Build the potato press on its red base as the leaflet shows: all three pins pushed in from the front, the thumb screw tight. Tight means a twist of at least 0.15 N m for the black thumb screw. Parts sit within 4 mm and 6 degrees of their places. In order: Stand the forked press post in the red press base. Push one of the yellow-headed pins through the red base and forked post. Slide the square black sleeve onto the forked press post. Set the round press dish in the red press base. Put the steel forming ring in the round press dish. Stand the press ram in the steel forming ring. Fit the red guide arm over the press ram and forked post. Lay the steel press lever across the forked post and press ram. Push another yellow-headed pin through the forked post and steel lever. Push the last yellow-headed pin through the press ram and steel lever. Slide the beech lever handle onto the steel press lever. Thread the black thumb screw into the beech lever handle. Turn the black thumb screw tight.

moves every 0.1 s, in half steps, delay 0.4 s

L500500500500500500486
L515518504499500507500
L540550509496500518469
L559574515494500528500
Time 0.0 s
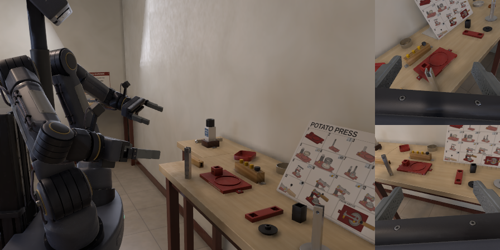C512 R471559451570527566569497428110e386510468 L466558577590532471462529412110e391503529

L564582517491498531460
L564584517491498531471
L567588518492498533472
L562578516494498532500
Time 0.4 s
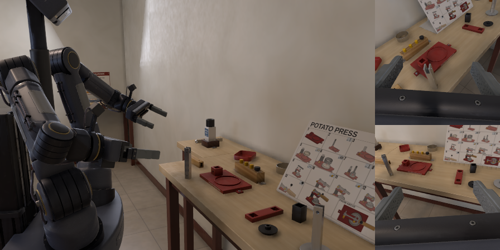C512 R470559451570527566569497428110e386510468 L471565579587539470459523412099e392502533

L555570515494498528500
L539550512496498520500
L518522504
hold
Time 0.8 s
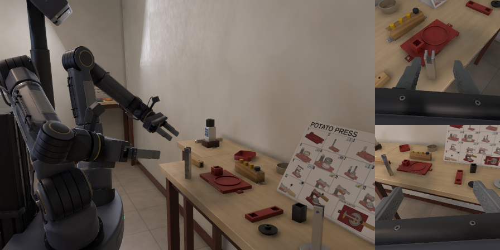C512 R471559451570527566569497428110e386510468 L485583582576557467456507411050e398501555

hold
hold
hold
L510526493500502500500
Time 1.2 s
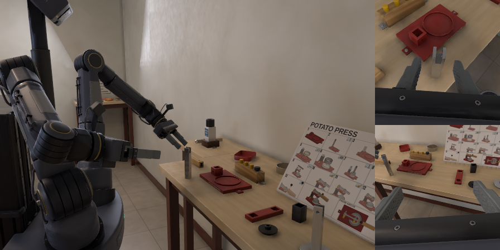C512 R471559452570527566569497428110e386510468 L492592584569564466456500410050e403503570

L521554487500504500500
L528566484
L528558484500502500500
L524546486
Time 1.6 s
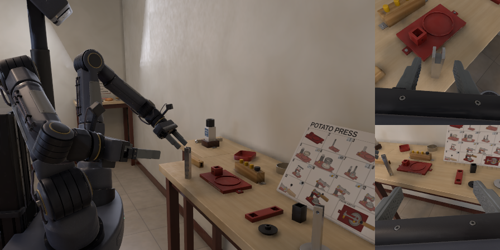C512 R471559451570527566569497428110e386510468 L492592584569564466456500410050e403503570

L519532488
L510516493
hold
hold
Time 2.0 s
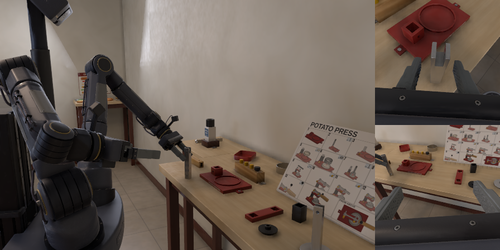C512 R471559451570527566569497428110e386510468 L499606581568564464454500411050e410510585

L499498498500500500460
L499500498500500500460
L499500498500500500460
hold
L499498498500500500460
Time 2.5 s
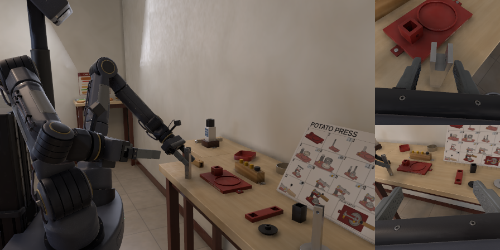C512 R471559451570527566569497428110e386510468 L500609580568564465454500411050e412511588

hold
hold
hold
hold
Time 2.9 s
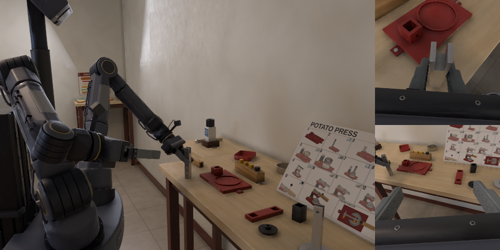C512 R471559451570527566569497428110e386510468 L500609580568564464454500411022e412511588

hold
hold
hold
L499496498
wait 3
L504472498500504500500
L510446497500508500500
L532432497500524500500
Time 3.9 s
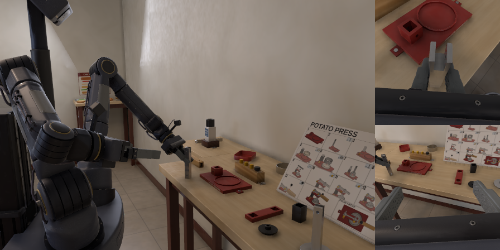C512 R471559451570527566569497428110e386510468 L500609580568564464454500411022e412511587

L555434497500540500500
L569442499500550500500e547536553
L576448500499552498500
L581470502499552498500
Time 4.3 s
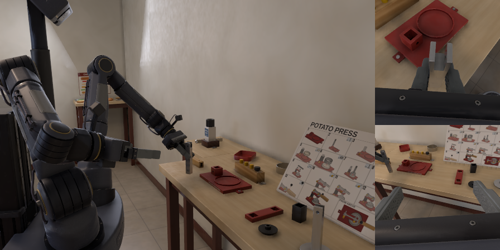C512 R471559451570527566569497428110e386510468 L502601579566564461449500414022e410509584

L584490503500550500500
L566516503500536500500
L538530501499522498500
L517522498
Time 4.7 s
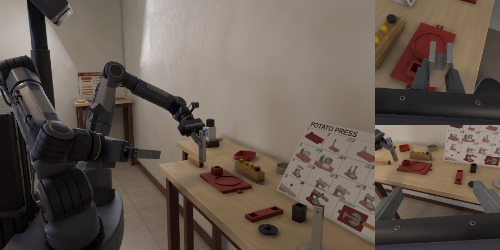C512 R471559451570527566569497428110e386510468 L517589580547564440421499438022e420516593

L504504498501502497500
hold
hold
L499504498
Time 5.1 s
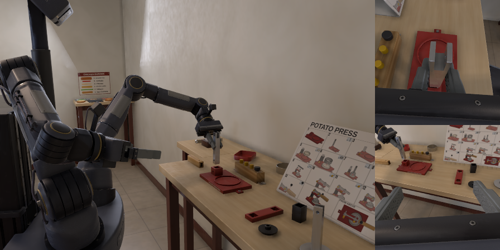C512 R471559452570527566569497428110e386510468 L530594580530564429408499460022e439530602

L497508499
L497510499
L497508499
L496508497
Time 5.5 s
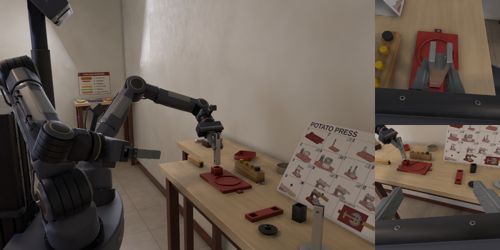C512 R471559451570527566569497428110e386510468 L530595580531564430408500460022e440531603

L498508496
hold
L497500499
hold
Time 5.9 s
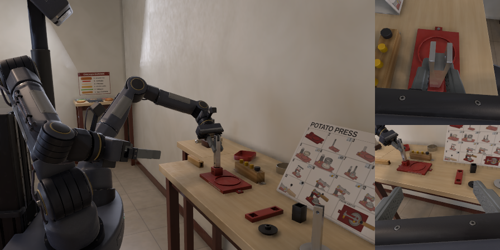C512 R471559451570527566569497428110e386510468 L530597580531564430408500460022e440532603

hold
hold
hold
hold
hold
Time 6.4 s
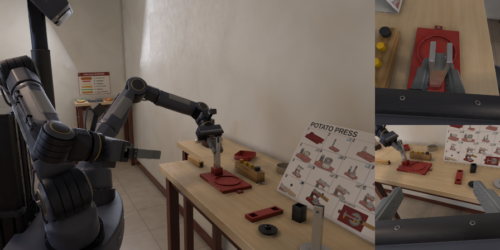C512 R471559451570527566569497428110e386510468 L530598580531564430408500460022e441533603

hold
L496514497
L496530497
L497530499
L497520499
L497510499
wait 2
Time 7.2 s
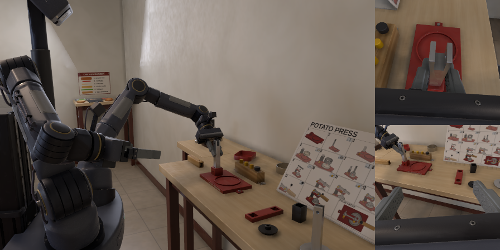C512 R471559452570527566569497428110e386510468 L530603580531564430408500460022e441534604

L497498499500500500516
hold
hold
hold
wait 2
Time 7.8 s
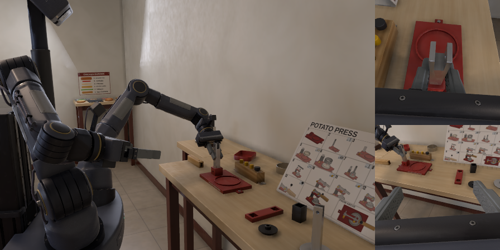C512 R471559451570527566569497428110e386510468 L529605580531564429408500460022e442535605

hold
hold
hold
hold
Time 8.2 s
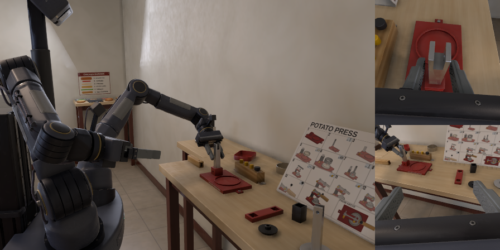C512 R471559451570527566569497428110e386510468 L529605580531564430408500460038e442535605

hold
hold
hold
hold
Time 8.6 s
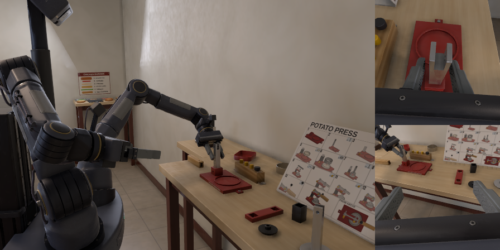C512 R471559451570527566569497428110e386510468 L529605580531564430408500460038e442535605

L489478519
L480460539
L472448547500498500500
L469448540500492500500
L459450516500476500500
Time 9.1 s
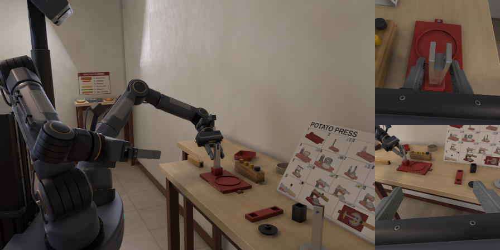C512 R471559451570527566569497428110e386510468 L529605580531564430408500460038e442535605

L446454487500462500500
L436456465500450500500
L430458455500442500500
L432460454500440500500
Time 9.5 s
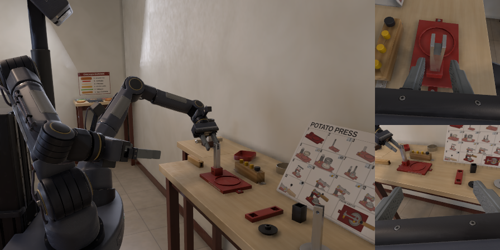C512 R471559452570527566569497428110e386510468 L524594590534564431411500455038e432527603

L430460455501442502500
L428460455501442502500
L429462457500442500500e413472331
L431464461500446500500
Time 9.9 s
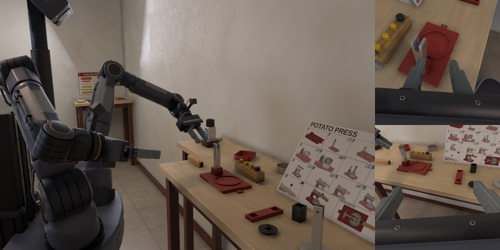C512 R471559452570527566569497428110e386510468 L512586584555564446431500428038e415512589

L441470467501454502500
L465482479501474502500
L490494494500492500500
hold
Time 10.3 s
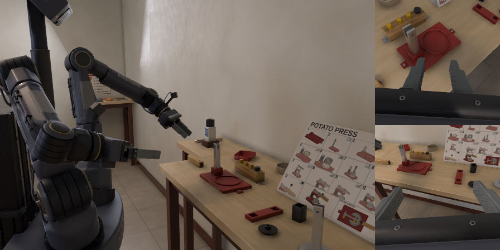C512 R471559451570527566569497428110e386510468 L495576574574564480474500403038e390501546

hold
L499500498
hold
Re493500495
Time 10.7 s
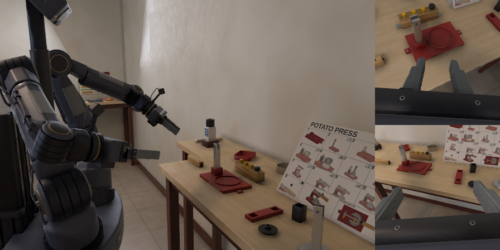C512 R471559451570527566569497428110e386510468 L488573570576564493491500400038e385503534

Re482504487
Re479506486
hold
hold
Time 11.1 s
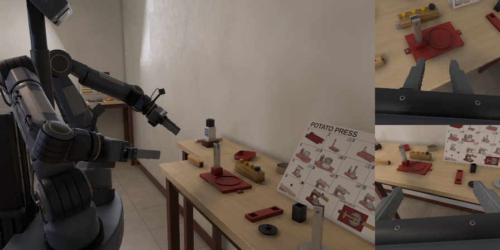C512 R471559451570527566569497428110e386510468 L488574570576564493490500400038e385503534

hold
B502504505
B508515519
B514528537
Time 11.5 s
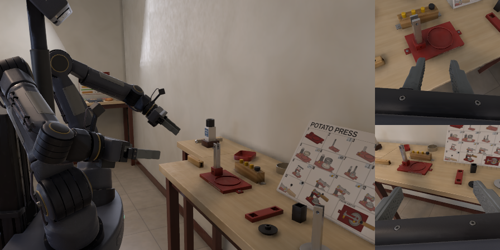C512 R471559451570527566569497428110e383511466 L488574570576564493490500400038e385503534

B520540552
B523547560
L502500504 B523549562
B521546560
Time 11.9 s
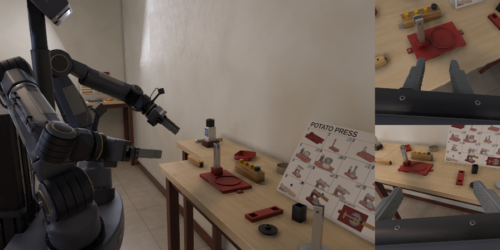C512 R472559454568527568571497430110e384511468 L487573574576564495493500400038e385503536

B518537549
B513526535
B506512517
hold
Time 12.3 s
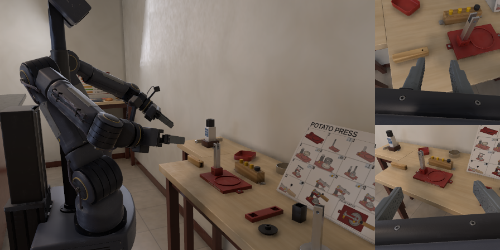C512 R485559489556527578582497443110e395511486 L479574610576564507510500400038e385503554

hold
hold
hold
hold
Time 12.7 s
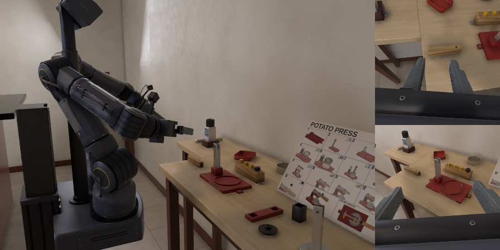C512 R488559511547528584588496452110e400511498 L470574630575564515520500402038e382503564

hold
hold
L503498501
L510492506498498496500
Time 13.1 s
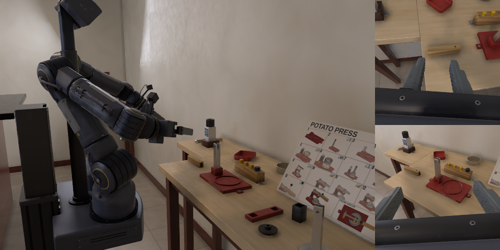C512 R488559510547527584588497452110e400511498 L470573630575564515520500402038e382503564

L523480515497494490500
L542464526496490484500e493494539
L560450535493488477500e492494560
L575438543487484471500e495494574
L587428548483480466500e501498587
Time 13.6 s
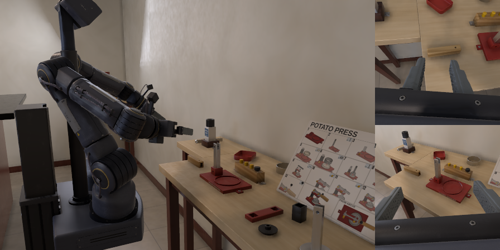C512 R488559510547527584588497452110e400511498 L471572630576563516521499402038e382503566

L594424549477476462500e507500595
L598426552470472462500e515506602
L598432549463472463500
L593444543458472465500
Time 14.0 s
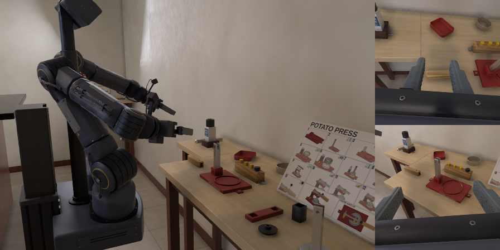C512 R488559510547527584588497452110e400511498 L483563637583552520529489405038e382502577

L589456538453472468500
L582470530451472473500
L574482523452474480500
L564494515456478484500
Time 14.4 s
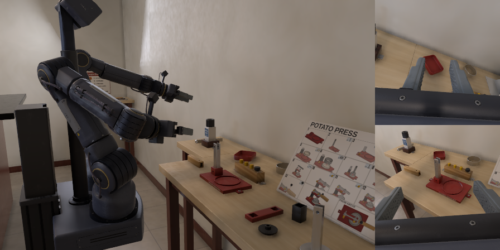C512 R488559510547527584588497452110e400511498 L504548648590533527539460417038e385503598

L548502507463484489500
L537506502470486493500
L525506501479490497500
L513504498490496498500
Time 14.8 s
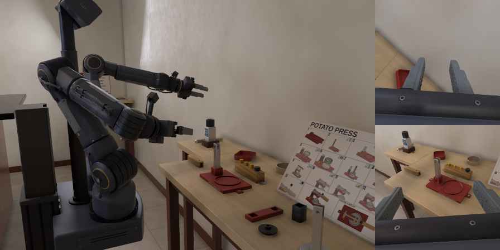C512 R488559510547527584588497452110e400511498 L524542656589528535543424451038e398510621

hold
hold
L497498499
hold
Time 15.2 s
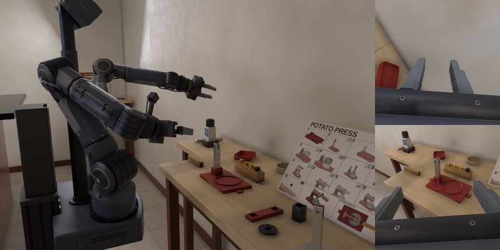C512 R488559510547527584588497452110e400511498 L531544657587531537543415470038e403512626

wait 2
L501498497498498501500
L508502498491496500500
L521512496483494497500
L533522495472490498500
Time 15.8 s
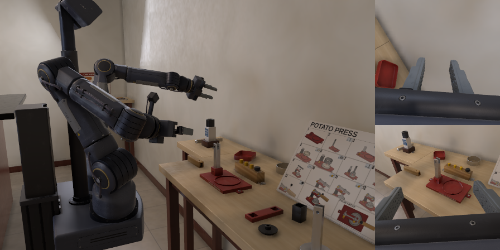C512 R488559510547527584588497452110e400511498 L531544657587531537543414471038e403512626

L544532489462484499500
L550546479452482502500e562536534
L554562466445480507500e572546536
L555578450437480514500e583552532
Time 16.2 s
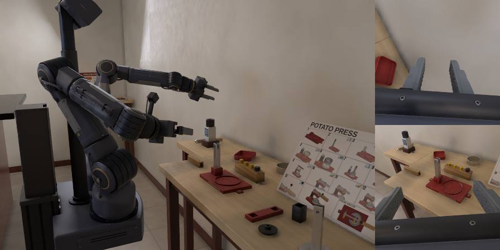C512 R488559510547527584588497452110e400511498 L534546656586534537543412481038e406514628

L554590428434480520500e591556521
L547600411434480524500e596562512
L537604396437482530500e595564502
L523600385439484535500e590562493
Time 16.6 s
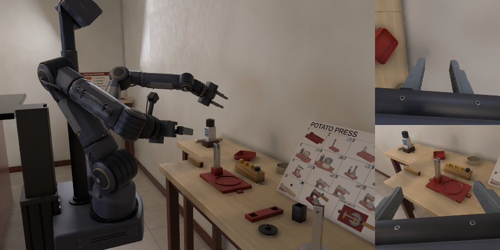C512 R488559510547527584588497452110e400511498 L547560649578554531547416527038e423524636

L512596377444488539500e584562485
L502582383452492538500e575558480
L492568394460494536500e563552478
L487554408467496532500e552546478
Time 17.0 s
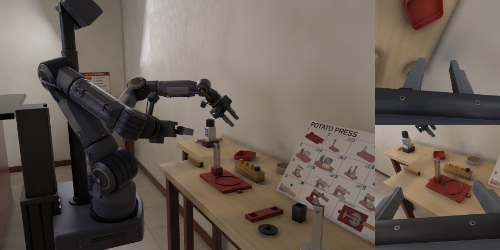C512 R489559510547527584588497452110e400511498 L555580631563577511555446564038e439534637

L489534434478498522500
L491522460487500513500
L495508482
L498500496499500503500
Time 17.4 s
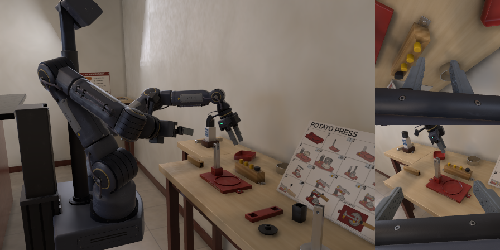C512 R489559510547527584588497452110e400511498 L555598605536592483560491580038e458549632

L497498499
hold
L498498501499500498496
L504520498
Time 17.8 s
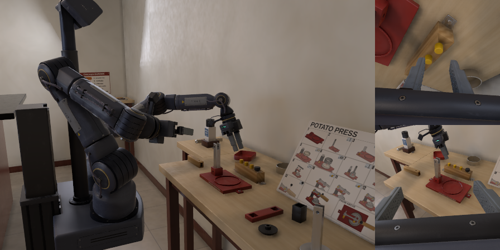C512 R489559510547527584588497452110e400511498 L554601600530593478560500580038e461551630

L511552495502500499495
L513564491502500499500
L513554489
L508530494
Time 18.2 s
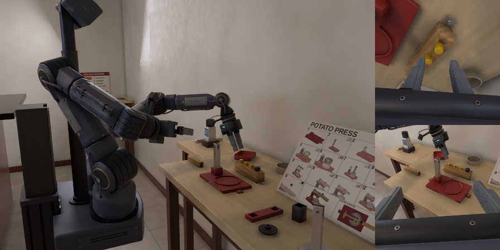C512 R488559510547527584588497452110e400511498 L555603599530593477560500580036e461552631

L503510496
hold
L497498499500500500467
hold
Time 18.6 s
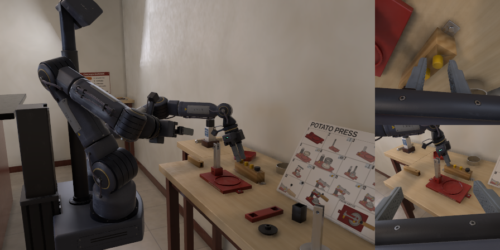C512 R489559510547527584588497452110e400511498 L558614598530593478560500580033e464557630

hold
hold
hold
hold
hold
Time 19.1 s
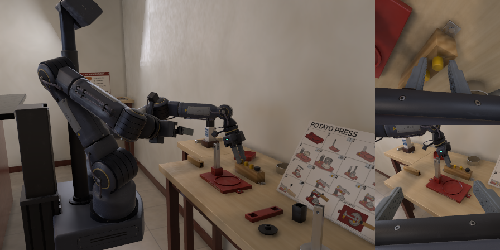C512 R489559510547527584588497452110e400511498 L558614598530593478560500580033e464558630

hold
hold
hold
L498498501
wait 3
L497482499
L497464499
L499454498
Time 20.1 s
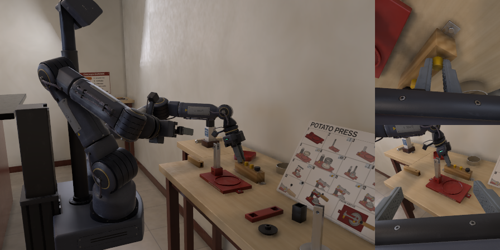C512 R489559510547527584588497452110e400511498 L558614598530593478560500580015e464558630

L497456499
L499454498
L495456498502502499500
L475456490514512497500
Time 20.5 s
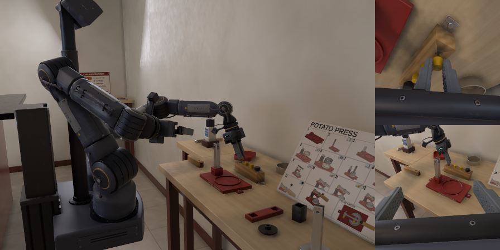C512 R489559510547527584588497452110e400511498 L558609598530593478560500580015e464555629

L453456481530524496500
L438450475538532496500
L431446474541536497500
L429444475543538496500
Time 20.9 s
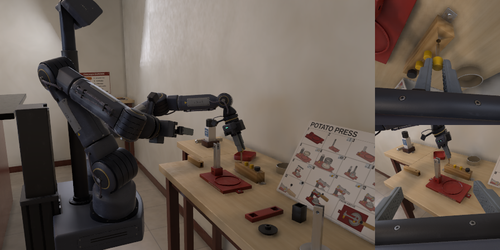C512 R489559510547527584588497452110e400511498 L557601598530593479561498579015e463552628

L430446472543538496500e460444487
L428452469545538495500e461448484
L428462469543536496500
L425470466543538496500
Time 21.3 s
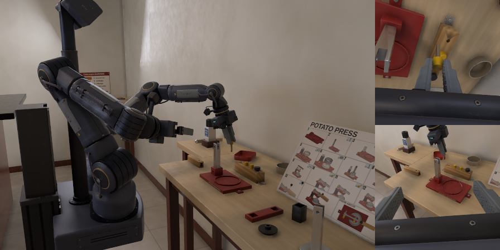C512 R489559510547527584588497452110e400511498 L544590593531595498577476559015e456539627

L425478466543536496500
L424486464543536496500
L427496465543536496500
L433510469543538496500e479478481
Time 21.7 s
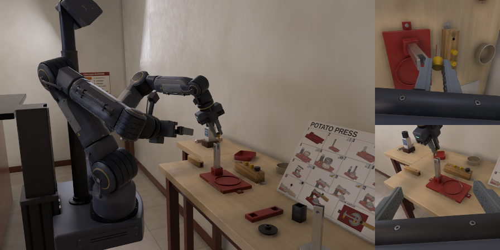C512 R489559510547527584588497452110e400511498 L526580585538590522589457518015e444524622

L444526474543538496500
L463542480543536496500
L475554486542536495500
L488568490542536495500
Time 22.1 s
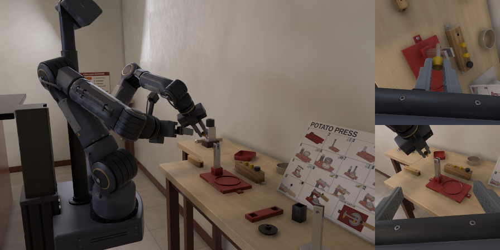C512 R489559510547527584588497452110e400511498 L513579579548580536587454484015e438518619

L497580495543536496500
L503586496543538496500e576542473
L503584496540538495500
L503586496542538495500
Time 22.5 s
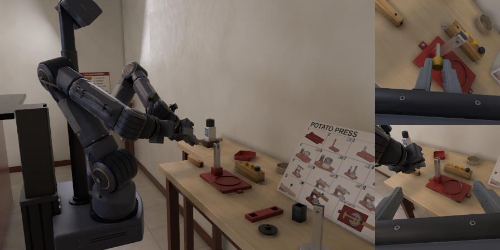C512 R488559510547527584588497452110e400511498 L505591575564562545574464443015e442518613

L504582496540536495500
L517564503532528497500
L527540509521518496500
L520518508510508497500
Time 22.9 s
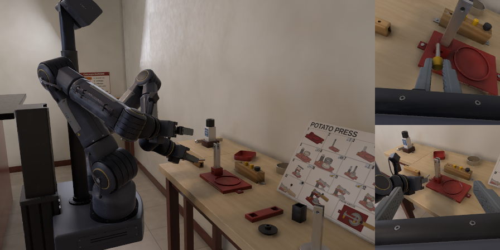C512 R489559510547527584588497452110e400511498 L506607575577548543556482419015e455525608

L506504504
hold
L497498499500500500500
L499498498
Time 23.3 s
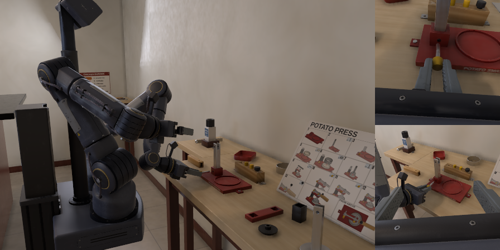C512 R489559510547527584588497452110e400511498 L510620575585537537540500408015e467536601

L505498502
L511498504501500497500
L511498504
L511498504
L509498504
